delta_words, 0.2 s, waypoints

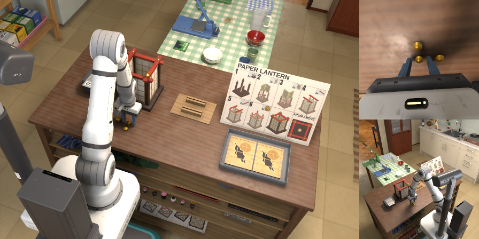R -154 1259 1041, 0 100 0, -94 0 34, 41. Base. Camera 1282, 5 76 64, 100 -6 0

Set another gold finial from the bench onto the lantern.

R down 6 tipaway 0 B500500500
